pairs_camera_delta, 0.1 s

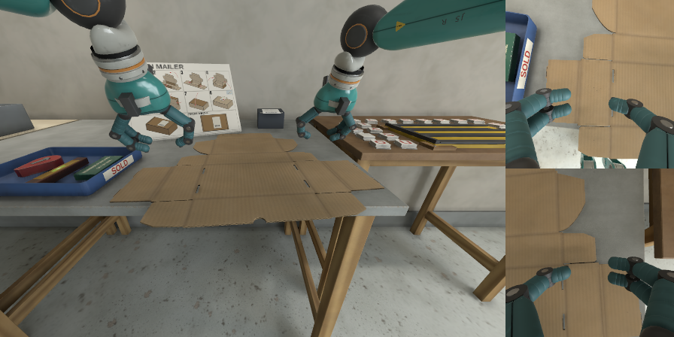R 176 -82 499, -5 63 77, 100 -1 8, 48, tips 0 -34 131, 12 31 131, -12 31 131. L -181 -46 384, 0 63 78, 100 -7 6, 49, tips 0 34 131, 12 -32 131, -12 -32 131. Base. Head 0 26. Camera 219, 0 -90 -44

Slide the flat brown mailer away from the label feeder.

R: position x=-5 y=+7 z=+22 rotation rx=+0.0 ry=-0.4 rz=-0.2 grip=-2 thumb thumb_x=+0 thumb_y=+1 thumb_z=-1 index index_x=+0 index_y=+1 index_z=+0 middle middle_x=+0 middle_y=+1 middle_z=+0 | L: position x=-4 y=-8 z=+48 rotation rx=+0.5 ry=+0.0 rz=+0.0 grip=-3 thumb thumb_x=+0 thumb_y=-1 thumb_z=-2 index index_x=+0 index_y=+1 index_z=+0 middle middle_x=+0 middle_y=+1 middle_z=+0 | base forward=+0 left=+0 turn_left=+0.0 | head pan=-0.1 tilt=+0.0
